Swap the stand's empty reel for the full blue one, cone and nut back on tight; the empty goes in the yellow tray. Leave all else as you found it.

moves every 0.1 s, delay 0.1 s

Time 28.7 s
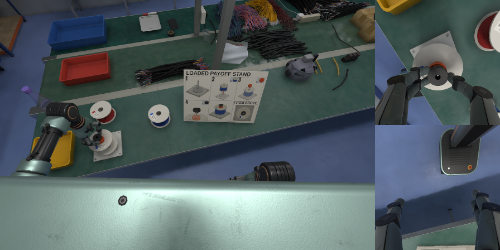C563 R562675270500600500400500502126t500425646i512574647m488574647e566613191 L389678324500600500523500597029t500526644i512479646m488480646e390611245

L501498500500501500500t500478492i500518494m500518493
L501498500500502500500t500492498i500506498m500506498
L501498500500506500500t500501500i500499500m500499500
L501498500500513500500t500502500i500498500m500498500
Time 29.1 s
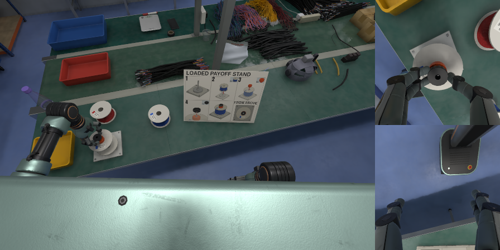C563 R562675270500600500400500502126t500425646i512574647m488574647e566613191 L389678324500600500525500597031t500526645i512478646m488479646e390611245

L501498499501530500500t500503500i500498500m500498500
L501499499501546500500t500504500i500497500m500497500
L500499499500554500500m500497500
L500499500500556500500t500501500i500498500
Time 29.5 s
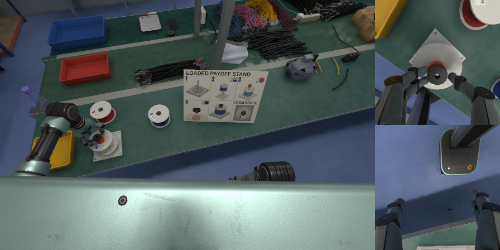C563 R562675270500600500400500502126t500425646i512574647m488574647e566613191 L389678324500600500570500572038t500530645i512473647m488475647e390611245

L500499500500555500500t500499500i500497500m500496500
L500499499500556500500m500496500
L501499499500556500500
L501499499500556500500t500501501
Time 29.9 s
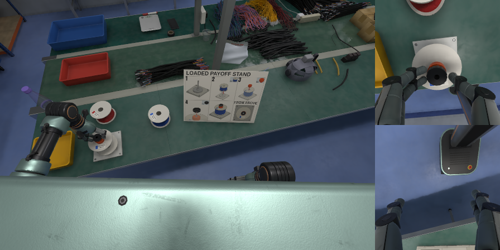C563 R562675270500600500400500502126t500425646i512574647m488574647e566613191 L389678324500600500600500497042t500530645i512471647m488471647e390611245

L501499499501556500500
L500499499501555500500
L500499499500556500500
L500499500500555501500
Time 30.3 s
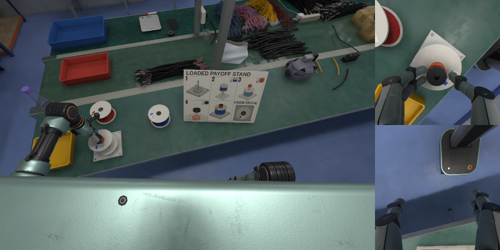C563 R562675270500600500400500502126t500425646i512574647m488574647e566613191 L389678324500600500565500424044t500531646i512471647m488470647e390611245

L501499500500556501500
L501499499500555500500
L501499499500556500500
L500499499500555500500
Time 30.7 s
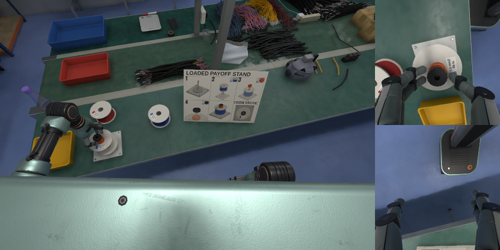C563 R562675270500600500400500502126t500425646i512574647m488574647e566613191 L389678324500600500487500401044t500531646i512470647m488470647e390611245

L501499499500554500500
L501499500500556500500
L501499500500557500500
L500499500500556500500
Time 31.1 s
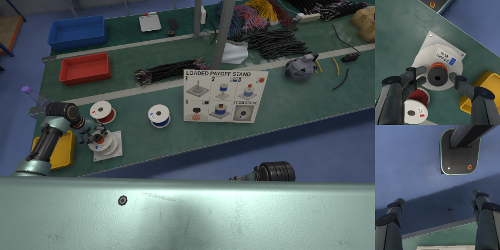C563 R562675270500600500400500502126t500425646i512574647m488574647e566613191 L389678324500600500418500442044t500531646i512470647m488470647e390611245

L500499499500555500500
L500499499500556500500
L501499499500556500500
L501499499501555500500
